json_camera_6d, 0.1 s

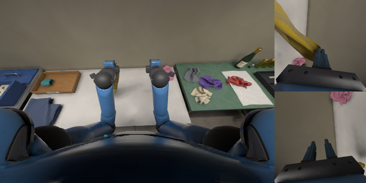R 91 -172 578, -2 -53 85, 1 85 53, 30. L -146 -165 575, -2 -53 85, -2 -85 -53, 2. Base. Head 0 60. Camera 861, 0 -50 -87
{"right": {"position": [0.091, -0.172, 0.578], "rotation": [1.000, -0.020, 0.016, 0.009, 0.845, 0.534], "gripper": 0.030}, "left": {"position": [-0.146, -0.165, 0.575], "rotation": [-1.000, 0.028, -0.012, -0.018, -0.849, -0.528], "gripper": 0.002}, "base": [0.000, 0.000, 0.000], "head": [0.001, 1.048]}

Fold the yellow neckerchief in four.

{"right": {"position": [0.091, -0.172, 0.577], "rotation": [1.000, -0.021, 0.016, 0.009, 0.845, 0.535], "gripper": 0.030}, "left": {"position": [-0.145, -0.165, 0.575], "rotation": [-1.000, 0.028, -0.012, -0.017, -0.849, -0.528], "gripper": 0.000}, "base": [0.000, 0.000, 0.000], "head": [0.000, 1.048]}
